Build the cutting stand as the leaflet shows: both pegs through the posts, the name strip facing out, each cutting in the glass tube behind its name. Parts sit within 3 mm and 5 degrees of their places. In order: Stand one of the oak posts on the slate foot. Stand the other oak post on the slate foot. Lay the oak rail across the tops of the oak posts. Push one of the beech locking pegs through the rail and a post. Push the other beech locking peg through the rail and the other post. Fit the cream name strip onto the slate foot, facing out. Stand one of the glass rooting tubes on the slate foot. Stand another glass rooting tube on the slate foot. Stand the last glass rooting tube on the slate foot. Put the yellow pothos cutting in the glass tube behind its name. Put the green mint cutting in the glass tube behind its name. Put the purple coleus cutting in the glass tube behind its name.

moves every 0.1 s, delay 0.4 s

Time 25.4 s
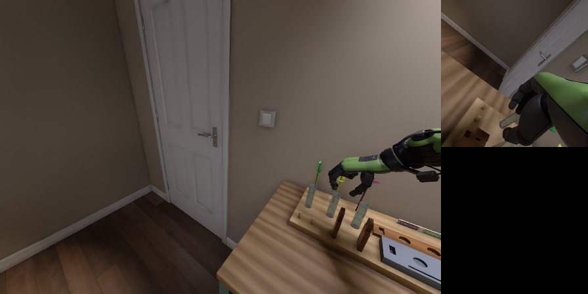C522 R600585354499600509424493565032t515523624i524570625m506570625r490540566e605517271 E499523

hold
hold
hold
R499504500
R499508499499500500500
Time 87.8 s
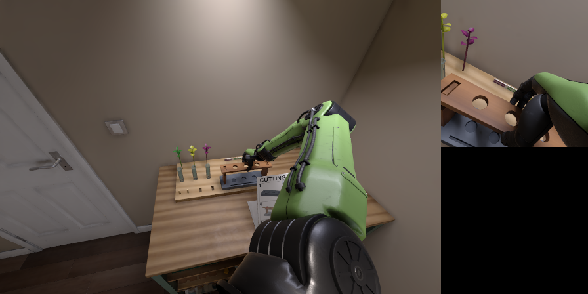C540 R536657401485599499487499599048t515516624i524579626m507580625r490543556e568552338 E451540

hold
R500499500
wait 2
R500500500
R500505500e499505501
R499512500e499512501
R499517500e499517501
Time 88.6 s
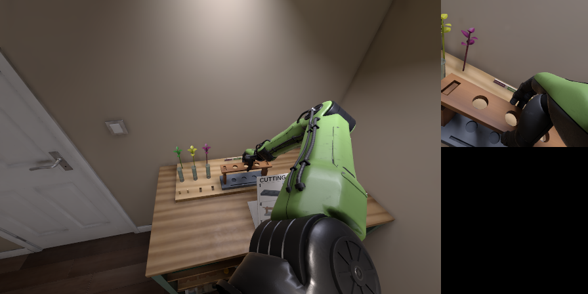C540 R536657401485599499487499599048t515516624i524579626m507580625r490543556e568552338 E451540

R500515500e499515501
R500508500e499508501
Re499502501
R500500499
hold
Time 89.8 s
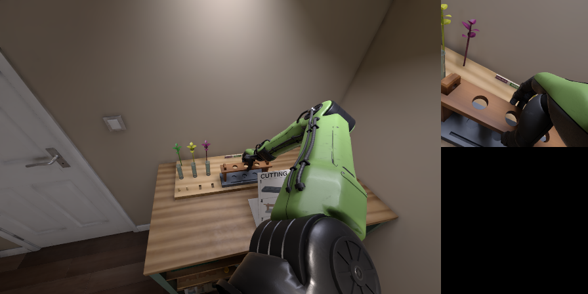C540 R536657401485599499487499599049t515515624i524578626m507580625r490543556e568552338 E451540

Rt500490500i500508500m500508500r500499505
Rt500493500i499505500m500504500r500499505
Rt500497500r500499505
Rr500499505
Rt500501500r500499505
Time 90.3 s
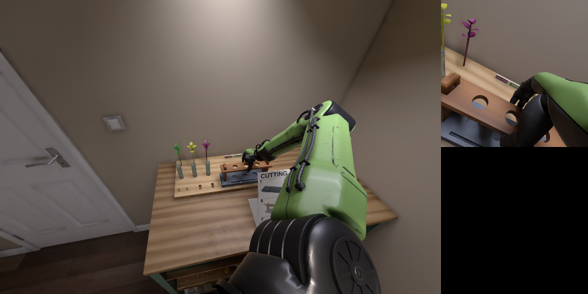C540 R536657401485599499487499599060t515509624i524584626m507585625r490542557e568552338 E451540

hold
hold
R500498500
R500492500e499492501
R500486500e499485501
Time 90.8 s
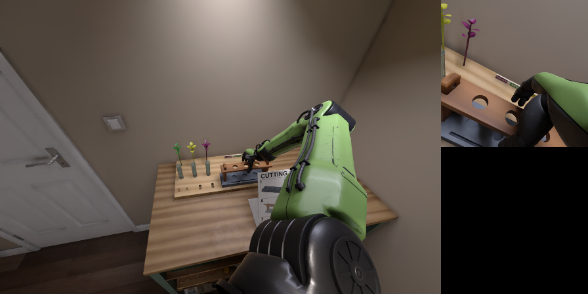C540 R536657401485599499487499599068t515505624i523588626m507588625r490541565e568552338 E451540

R500483499e499482501
R500486499e500486500
R500493499e500493500
hold
hold
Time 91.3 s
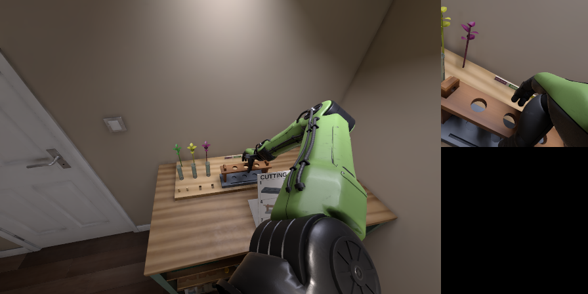C540 R536657401485599499487499599068t515505624i523588626m507588625r490540566e567551338 E451540

hold
hold
hold
Rt500498500i499503500m499493499
Rt500493500i496509500m498475489
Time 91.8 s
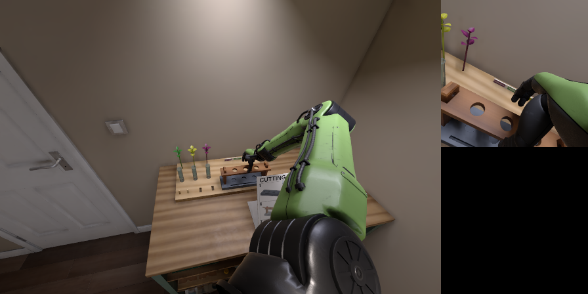C540 R536657401485599499487499599068t515505624i523588626m507588625r490540566e567552338 E451540

Rt500487499i494514499m499462471
Rt500485499i493513499m500465456
Ri495509498m502480465
hold
Rm500498493
Rm500500495
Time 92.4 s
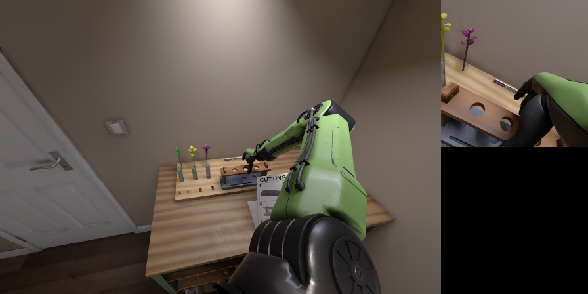C540 R536657401485599499487499599068t515493624i518602625m505550597r490540566e567552338 E451540

R498499499500499500500t500509501i500495501m500500496
R493497498502498500500t500516501i500488502
R488494497505497500500t500515501i500489501
R482490495509495500500t500512500i500486500
R477488493511494500500t500513500i500488500
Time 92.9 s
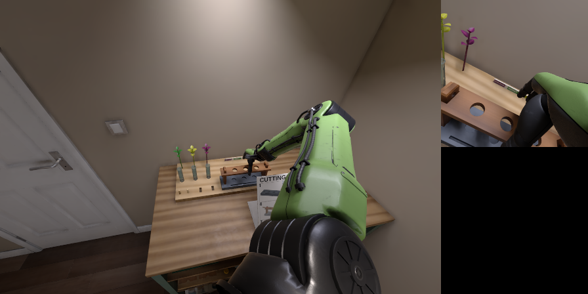C540 R536657401485599499486499599069t515490624i515605624m506544575r490540566e568552338 E451540

R473487490513492499500t500514500i500487500
R471488489513490497500t500513500i500487500
R472490488513490495500t500510500i500488500
R473492489512491494500t500508500i500488500
R474494489512491494500t500502499i500496499e511543479
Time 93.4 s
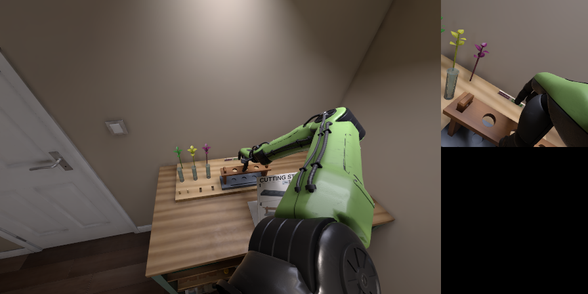C540 R525652399486598513477483596036t515513624i515584625m506544574r490540566e575557333 E451540

R474496490511490493500t501513497i501486497m500500497r500500498e506547478
R474497490510490492500t501500500i500498500m501500500r500499500
R473499491510491492500t501510498i501489498m500500499r500500499
R471499492509491491500t499496501i499505501m500500502r500500501
R469499492509491491500t500508499i501493499m500500499r500500499
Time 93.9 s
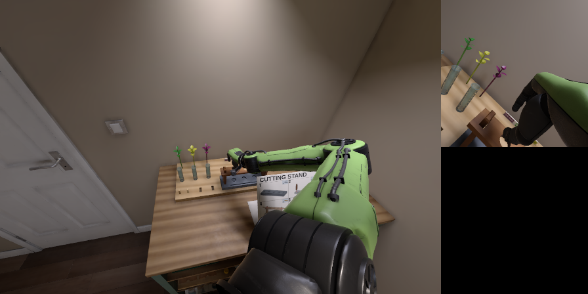C540 R512648394492594533458467585016t515525624i515569624m506543574r490541566e582576323 E451540

R467499493508491491500t499495502i499506502m500500501r500500501
R466500493508491491500t500496501
R465501493507491491500
R464501493507490490500
R464503493507489489500
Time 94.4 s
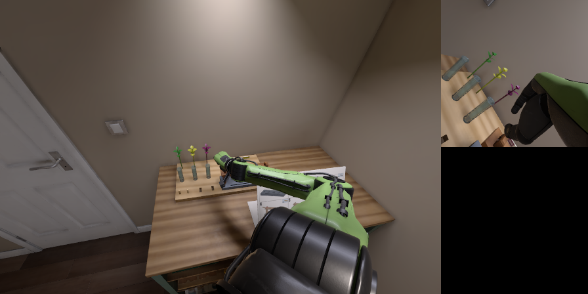C540 R497647390500588547439463570007t515531623i516563624m507543573r490540565e575601313 E451540

R465505492507489489500
R465508492507488488500
R465510492507487487500
R465513491507487486500
R465514490507486485500
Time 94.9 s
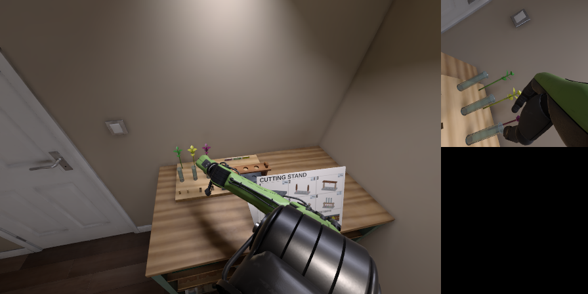C540 R478648387506581558422468553015t515525624i515568626m506543574r490540566e556621306 E451540

R463514489506486485500
R462512489506486486500
R462507489505487488500
R466502490504489490500
R473499492503492493500
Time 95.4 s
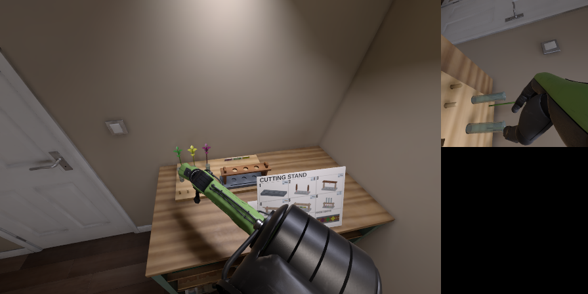C540 R460653383510571570405486529015t515525624i515568626m506543574r490540566e534631298 E451540

R482498494501495496500
R491499496500497498500
hold
hold
R499500500
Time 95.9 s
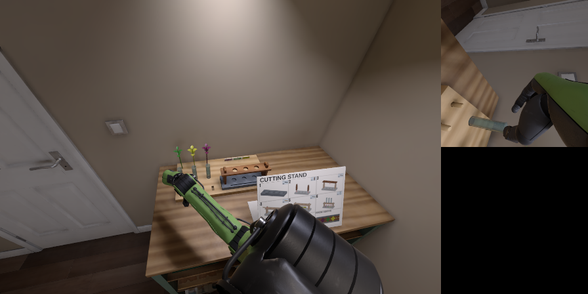C540 R444655379509565576401500511015t515525624i515568626m506543574r490540566e519633295 E451540

R499502500
R500508500e500508500
R500516500e501517500
R501524500500500500500e501522499
R500526500e501522499
R500525500e501522499
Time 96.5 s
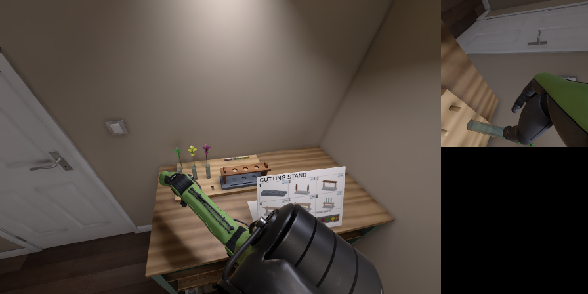C540 R443655379508564576401501510015t515525624i515568626m506543574r490540566e517633295 E451540

R499523500e500522500
R500521500e500522500
R500520499e500522500
R500521499e500522500
R500519500e500521500
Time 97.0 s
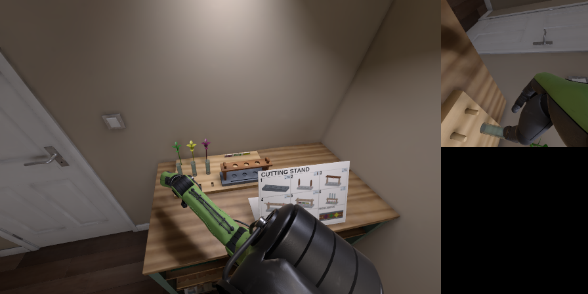C540 R443656379508565576401501510015t515525624i515568626m506543574r490540566e518634294 E451540

R500514500e500519501
Re500511501
hold
hold
hold
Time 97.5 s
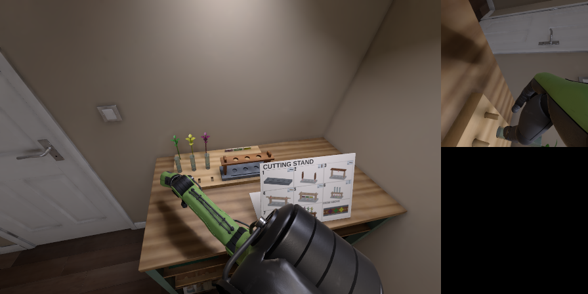C540 R443656379508564576401501510015t515525624i515568626m506543574r490540566e518634294 E451540

hold
R499503501500500501500
R498506501
R499509500
R500511500
